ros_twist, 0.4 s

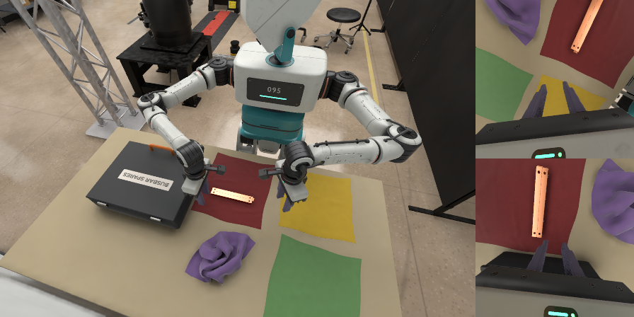R 495 -183 56, 0 0 -100, 100 -2 0, 36. L 466 108 101, 0 0 -100, -86 -51 0, 43. Base. Camera 822 53 780, -58 -17 -79, -26 97 -2

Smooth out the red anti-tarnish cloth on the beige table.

right_twist: {linear: {x: 0.016, y: -0.019, z: -0.011}, angular: {x: 0.00, y: 0.00, z: 0.00}}
right_gripper: {position: 0.036}
left_twist: {linear: {x: 0.051, y: -0.083, z: -0.045}, angular: {x: -0.01, y: 0.01, z: -0.57}}
left_gripper: {position: 0.039}
cmd_vel: {linear: {x: 0.000, y: 0.000}, angular: {z: 0.000}}
